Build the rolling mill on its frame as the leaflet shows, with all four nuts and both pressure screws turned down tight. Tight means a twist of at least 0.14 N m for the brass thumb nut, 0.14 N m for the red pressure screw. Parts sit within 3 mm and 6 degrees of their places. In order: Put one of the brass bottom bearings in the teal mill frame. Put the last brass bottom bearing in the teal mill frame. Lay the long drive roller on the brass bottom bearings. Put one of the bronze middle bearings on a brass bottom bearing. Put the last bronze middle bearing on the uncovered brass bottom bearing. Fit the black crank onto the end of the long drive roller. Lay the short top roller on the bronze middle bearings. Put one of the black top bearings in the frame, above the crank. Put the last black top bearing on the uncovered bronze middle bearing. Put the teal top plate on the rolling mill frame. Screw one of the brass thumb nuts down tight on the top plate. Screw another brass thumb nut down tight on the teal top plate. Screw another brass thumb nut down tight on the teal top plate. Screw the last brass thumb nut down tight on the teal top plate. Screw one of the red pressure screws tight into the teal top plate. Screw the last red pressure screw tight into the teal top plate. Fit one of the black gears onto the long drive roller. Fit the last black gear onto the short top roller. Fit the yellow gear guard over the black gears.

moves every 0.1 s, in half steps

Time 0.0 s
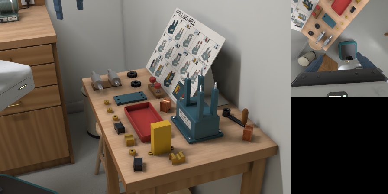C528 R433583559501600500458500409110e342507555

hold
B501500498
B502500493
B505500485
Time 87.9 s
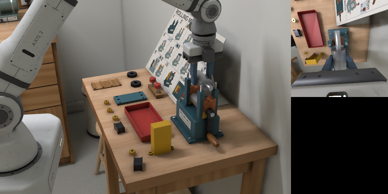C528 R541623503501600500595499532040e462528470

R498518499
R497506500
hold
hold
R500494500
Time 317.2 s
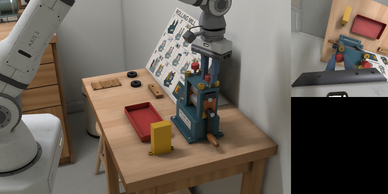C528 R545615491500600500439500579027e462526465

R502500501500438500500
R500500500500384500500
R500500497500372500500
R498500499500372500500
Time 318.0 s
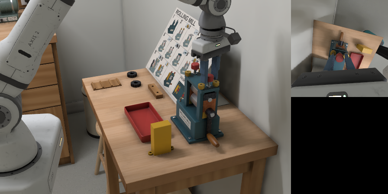C528 R545615491501600500427501432033e461526465

R500500500500372500500
R500500500500372500500
R500500500500372500500
R500500500500372500500
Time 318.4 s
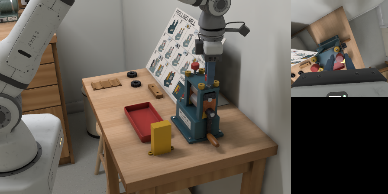C528 R545615492501600500508500400033e461526465

R500500500500372500500
R500500500500372500500
R500498500500374500500
R500498500498374499500
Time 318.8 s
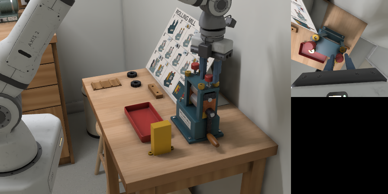C528 R545615492501600501576500435033e461526465

R500500500498372499500
R498500499500372500500
R500500500500372500500
R500500500500372500500
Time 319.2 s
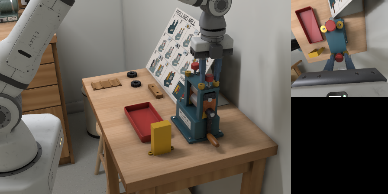C528 R545615491501600501596499529033e461526464

R499500502498372499500
R497500500500372500500
R498498499500372500468
R500498500500372500500
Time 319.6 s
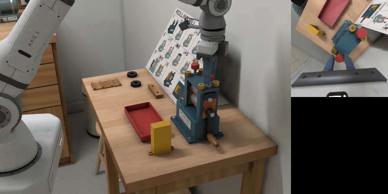C528 R545615491501600500537499593027e461526465

R500500500500380500500
R500500500500422500500
R500500500500468500500
hold
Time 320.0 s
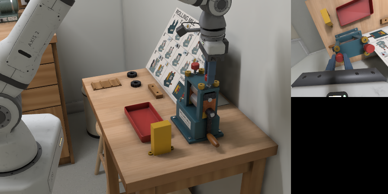C528 R545615491501600500492500600024e461526465

hold
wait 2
R500500500500550500500
R500500500500600500500
R500500500500626500500
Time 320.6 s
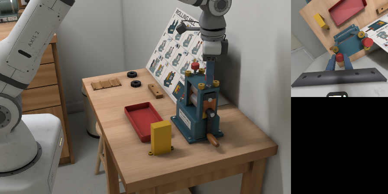C528 R545615491501600500524499597024e461526465

R500500500500626500500
R500500500500628500500
R500500500500628500500
R500500500500628500500
